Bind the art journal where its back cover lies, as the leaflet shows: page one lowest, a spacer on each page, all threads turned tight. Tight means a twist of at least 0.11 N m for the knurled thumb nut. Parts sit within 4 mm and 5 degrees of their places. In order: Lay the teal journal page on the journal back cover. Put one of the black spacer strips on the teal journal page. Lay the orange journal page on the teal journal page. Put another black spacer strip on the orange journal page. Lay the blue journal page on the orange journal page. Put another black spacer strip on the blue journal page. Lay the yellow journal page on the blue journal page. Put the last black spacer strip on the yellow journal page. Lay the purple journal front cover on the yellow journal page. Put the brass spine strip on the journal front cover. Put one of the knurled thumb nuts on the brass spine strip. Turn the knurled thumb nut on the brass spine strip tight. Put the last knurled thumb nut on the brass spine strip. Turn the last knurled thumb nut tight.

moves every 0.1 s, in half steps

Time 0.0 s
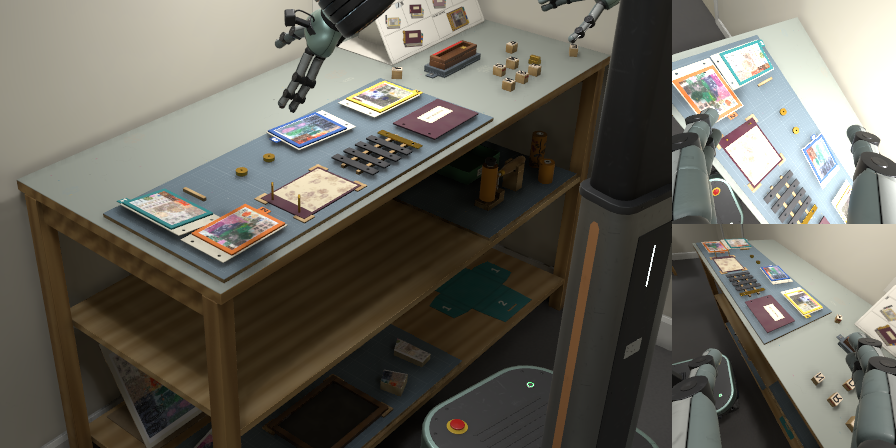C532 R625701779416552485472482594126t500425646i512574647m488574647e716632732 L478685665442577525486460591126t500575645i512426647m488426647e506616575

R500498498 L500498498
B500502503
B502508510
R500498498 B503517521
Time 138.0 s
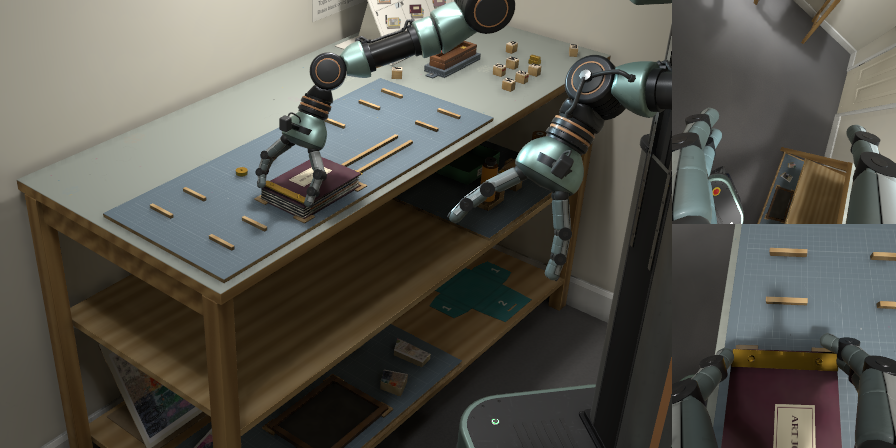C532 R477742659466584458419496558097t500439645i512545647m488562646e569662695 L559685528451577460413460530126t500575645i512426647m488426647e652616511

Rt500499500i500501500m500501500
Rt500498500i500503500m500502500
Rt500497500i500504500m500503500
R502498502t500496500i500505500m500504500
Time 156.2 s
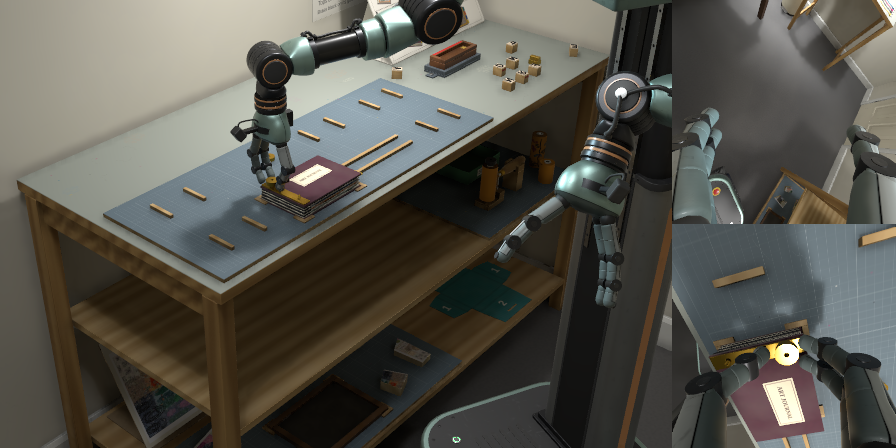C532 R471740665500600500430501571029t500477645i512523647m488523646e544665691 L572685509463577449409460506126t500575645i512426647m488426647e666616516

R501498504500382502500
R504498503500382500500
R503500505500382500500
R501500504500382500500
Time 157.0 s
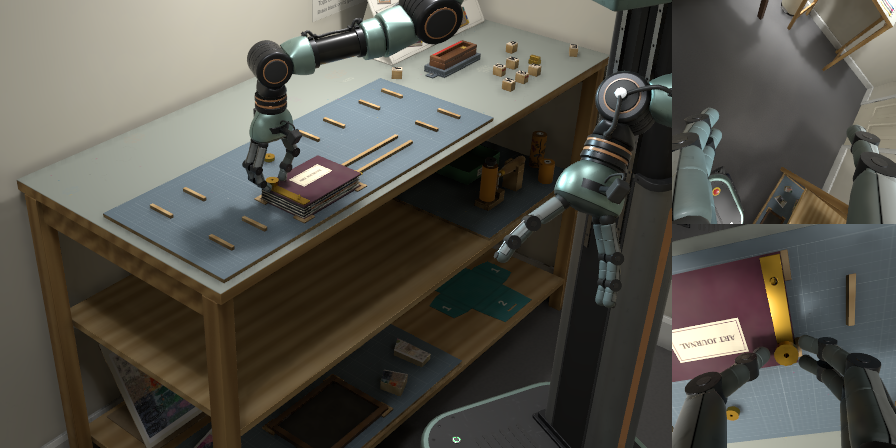C532 R471740666500600500434500425029t500477645i512523647m488523646e544665692 L572685509463577449409460506126t500575645i512426647m488426647e666616516

R500498502500382500500
R498498502500380500500
R498498502500382500500
R498498502498384500500
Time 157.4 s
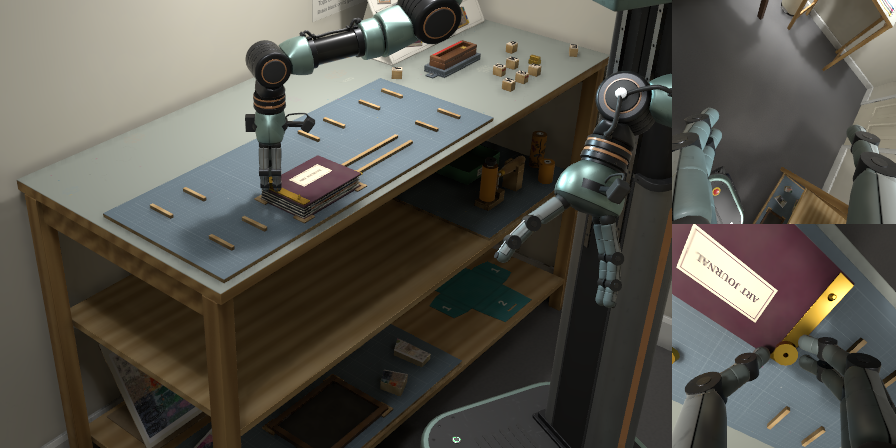C532 R471740666500600500511500401029t500477645i512523647m488523646e544665691 L572685509463577449409460506126t500575645i512426647m488426647e666616516

R500498502498384500500
R500498500500384502500
R500498500500384502500
R500500500500384500500
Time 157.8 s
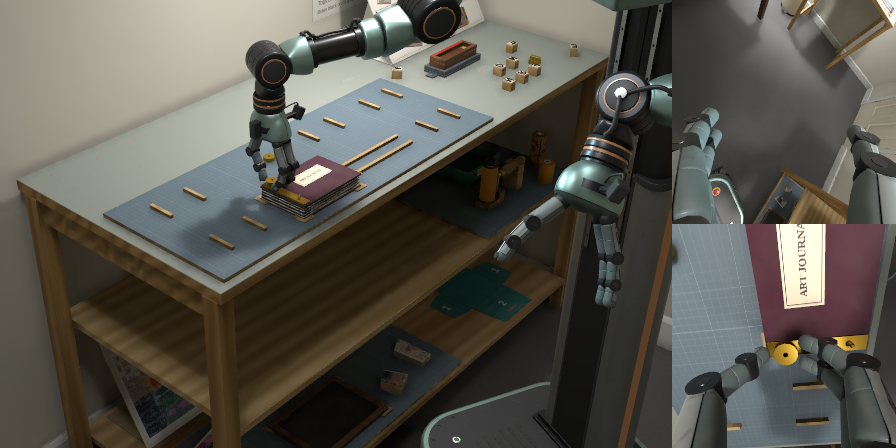C532 R470740665500600500581500441029t500477645i512523647m488523646e544665691 L572685509463577449409460506126t500575645i512426647m488426647e666616516

R500498500500382500500
R500498498500384500500
R502500498500390500500
R502500500500430500500
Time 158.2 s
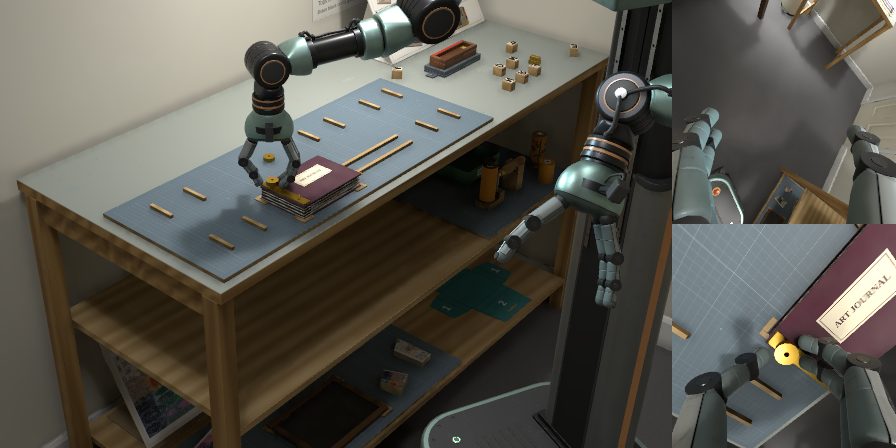C532 R470740665500600500599500514029t500477645i512523647m488523646e543665691 L572685509463577449409460506126t500575645i512426647m488426647e666616516

hold
hold
R502498502498500500500
hold
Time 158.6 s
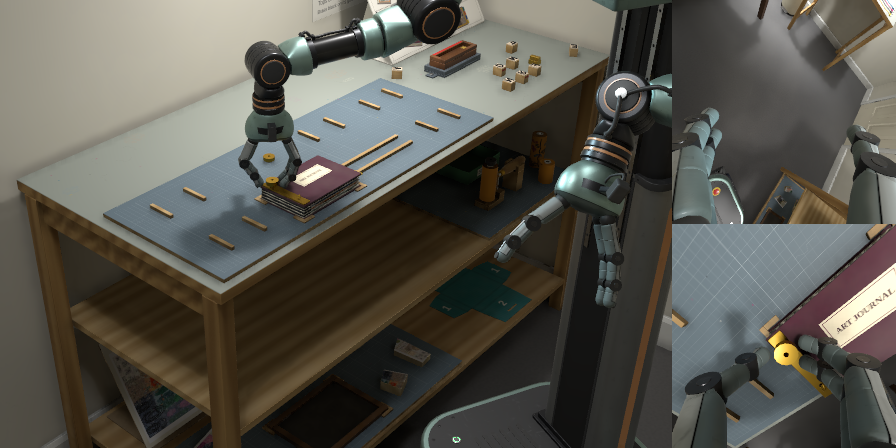C532 R470740665500600500598500520029t500477645i512523647m488523646e543665691 L572685509463577449409460506126t500575645i512426647m488426647e666616516

hold
R502498502500502500500t500503500i500496500m500496500
R502498502502504502500t500511500i500489500m500489500
R502498502502508502500t500502500i500498500m500499500
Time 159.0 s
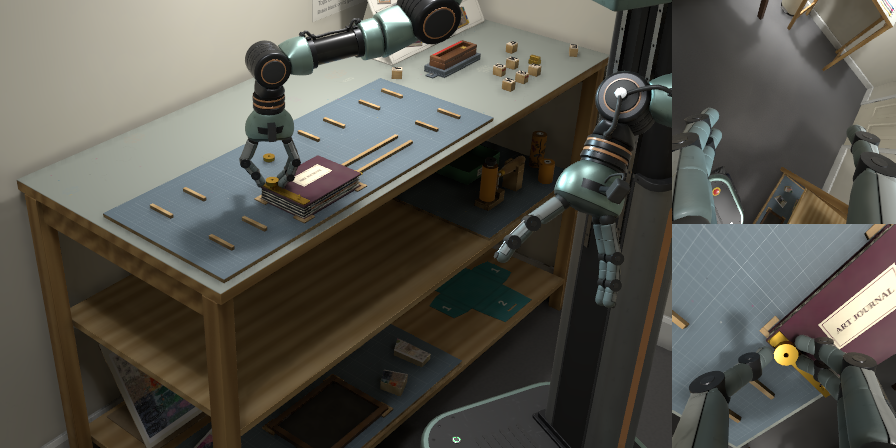C532 R470740665500600500598500518019t500482645i512518647m488518647e544665691 L572685509463577449409460506126t500575645i512426647m488426647e666616516

R502498500500514500500t500509497i500493498m500493498
R502498502498528500500t500516493i500488495m500488495
R500498502500548500500t500522489i500483493m500483493
R502498502500578500500t500520490m500485494
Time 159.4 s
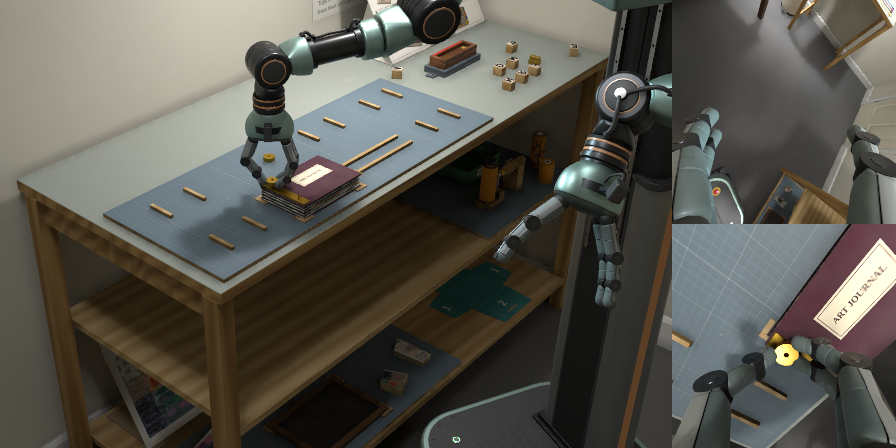C532 R470740665500600500600500499014t500484644i512515646m488516645e544665691 L572685509463577449409460506126t500575645i512426647m488426647e666616516

R502498502500606500500t500520491i500484494m500485495
R503498505500620500500m500485494
R504498503500624500500
R504498503500624500500
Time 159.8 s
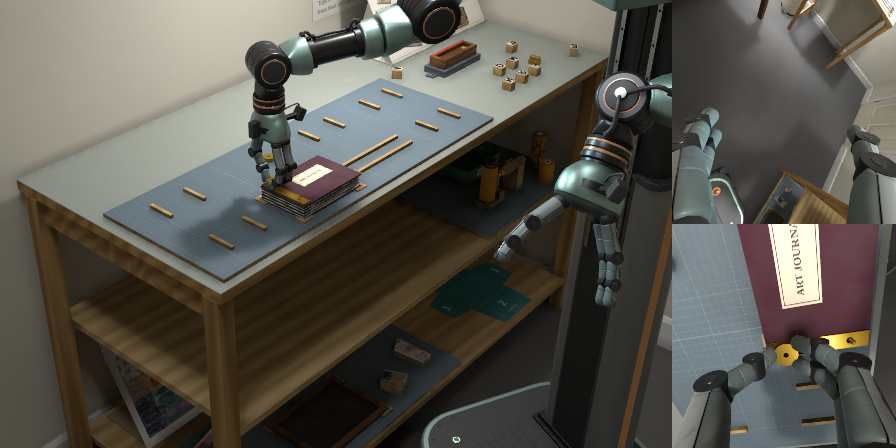C532 R470741666500600500561500421014t500484644i512515646m488515645e544665691 L572685509463577449409460507126t500575645i512426647m488426647e666616516

R504498503500622502500
R504498503500624502500
R504498503500626500500
R504498501500626500500
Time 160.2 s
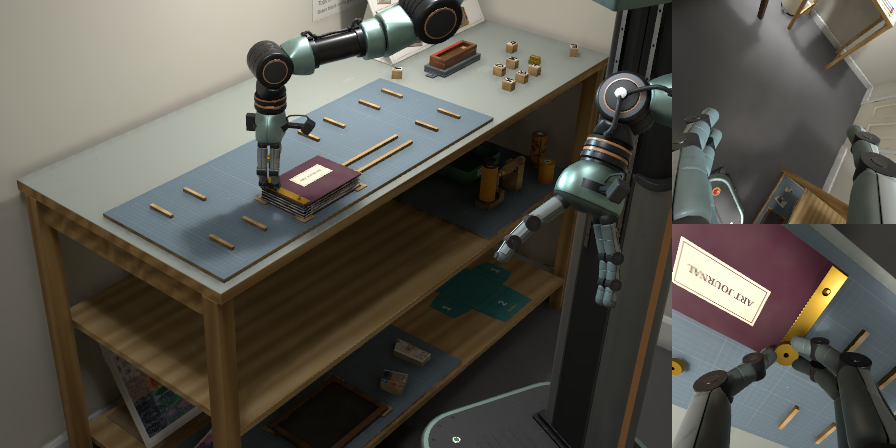C532 R471741666500600500479500402013t500484644i512515646m488515645e544665692 L572685509463577449409460506126t500575645i512426647m488426647e666616516

R504498501500624500500
R504498501500622500500
R504498501498622500500
R502498498500624500500
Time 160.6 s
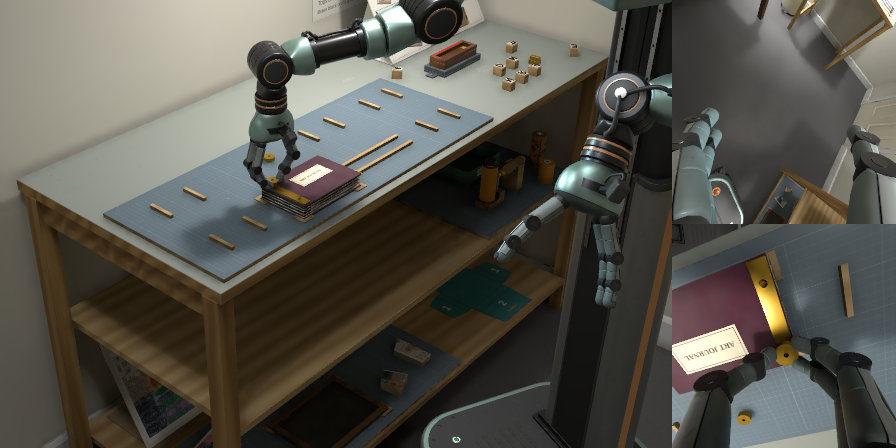C532 R471741666500600500412500453013t500485644i512515646m488515645e545665692 L572685509463577449409460506126t500575645i512426647m488426647e666616516

R502498498500626500500
R502498498500624500500
R502498498500622502500
R500498498500626500500
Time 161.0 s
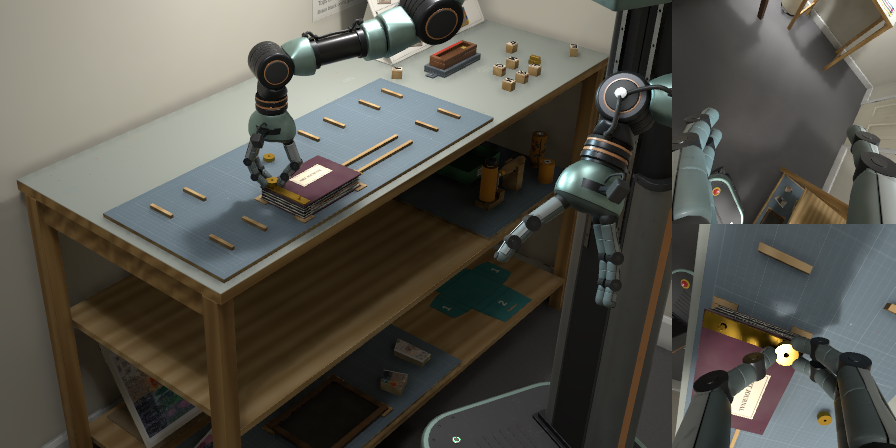C532 R471741665500600500407500537013t500485644i512515646m488515645e545665691 L572685509463577449409460506126t500575645i512426647m488426647e666616516

R500498498500624500500
R500498500500622500500
R500498500500622500500
R500498500500622500500
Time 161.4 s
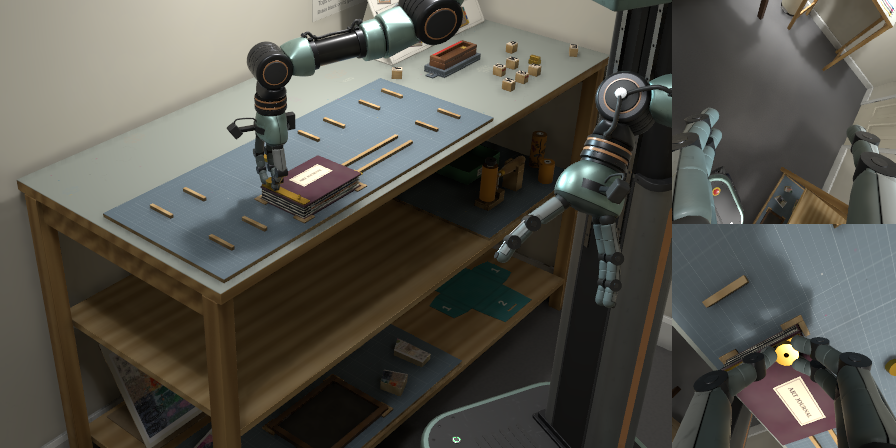C532 R471741665500600500468500595013t500485644i512515646m488515645e544665691 L572685509463577449409460506126t500575645i512426647m488426647e666616516

R500498500500622500500
R500498502500624502500
R500498502500626502500
R500498502500626500500
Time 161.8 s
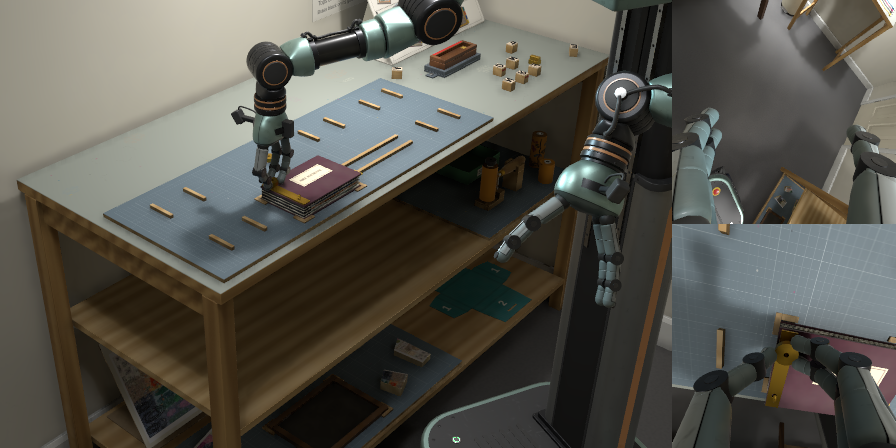C532 R471741665499600500552500585013t500485644i512515646m488515645e544665691 L572685509463577449409460506126t500575645i512426647m488426647e666616516

R500498502500616500500
R500498502500582500500
R502498502500542500500
R502498502498516500500
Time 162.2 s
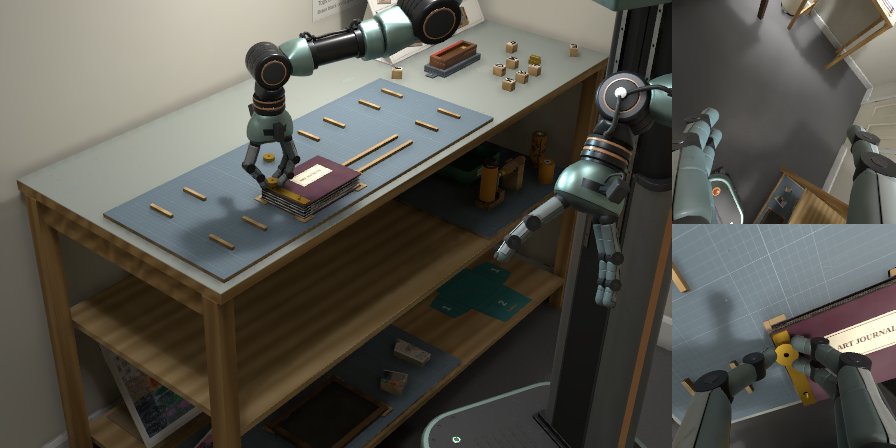C532 R470741665500600500587500550013t500485644i512515646m488515645e544665691 L572685509463577449409460506126t500575645i512426647m488426647e666616516

hold
hold
R502498502500496500500t500515493i500488495m500489496
R502498502500492500500t500505498i500496499m500496499
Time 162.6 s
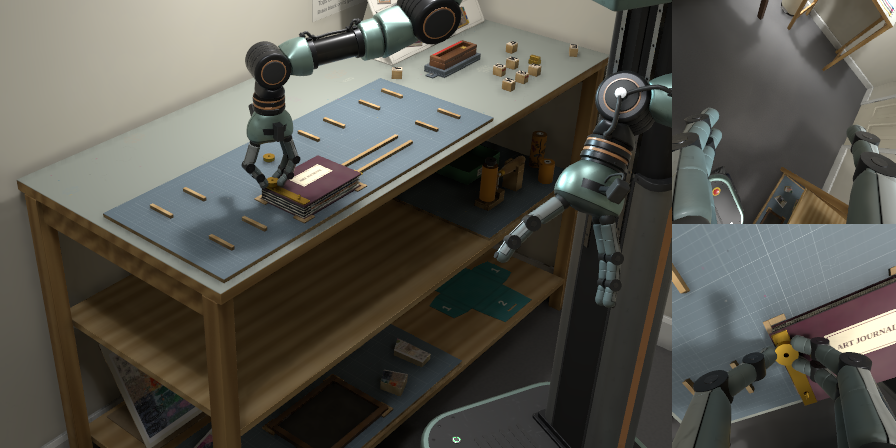C532 R470741665500600500586500550014t500484644i512515646m488515645e544665691 L572685509463577449409460506126t500575645i512426647m488426647e666616516

R502496500500476500500t500499500i500501500m500501500
R502496500500458500500t500498500i500502500m500502500
R502498500500426500500t500497500i500503500m500503500
R504498501500400502500t500497500i500503500m500503500
